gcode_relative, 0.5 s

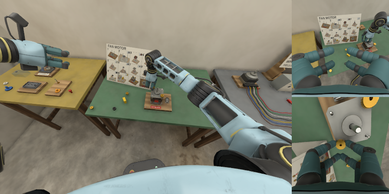R 594 -131 939, 0 1 -100, -85 52 0, 18, tips 18 -16 129, 19 18 130, -19 5 126, -19 -6 126. L 523 225 1237, 67 -47 -57, -58 -82 0, 24, tips 19 20 109, 19 -20 109, -19 -20 109, -19 20 109. Base. Camera 127 -12 1443, 60 -11 -79, -17 -99 0

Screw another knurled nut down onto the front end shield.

T1 G91 G1 X3.1 Y-18.8 Z0.3 A0.2 B0.5 C-62.7 S4.1
T1 M100 (thumb) 0.0 -5.6 3.4
T1 M100 (index) 0.0 7.2 4.6
T1 M100 (middle) 0.0 8.5 5.9
T1 M100 (ring) 0.0 -8.2 4.9
T2 G91 G1 X0.0 Y0.6 Z-0.1
